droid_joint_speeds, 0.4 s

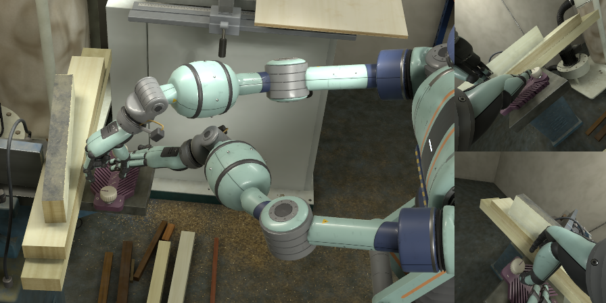R joints 72 14 -58 53 -130 63 -166, 761 -98 941, 0 0 -100, 95 31 0, 33, tips 15 14 124, 15 79 125, 6 44 75, -10 40 66. L joints 72 -9 -91 56 24 -61 75, 666 -167 870, 23 -3 -97, -96 15 -23, 28, tips 55 -104 75, 26 -140 101, 5 -154 102, -17 -145 97. Torso joints 410. Camera 478 1079 2108, 1 -74 -67, -100 -7 6

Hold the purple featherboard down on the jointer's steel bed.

[-0.01, -0.01, 0.00, -0.02, 0.00, -0.02, -0.01, 0.66, 0.000, 0.000, 0.000, 0.000, 0.000, 0.000, 0.000, 0.000, 0.000, 0.000, 0.000, 0.000, 0.00, 0.00, 0.00, -0.01, -0.01, 0.00, 0.00, 0.71, 0.000, 0.000, 0.000, 0.000, 0.000, 0.000, 0.000, 0.000, 0.000, 0.000, 0.000, 0.000, 0.000]
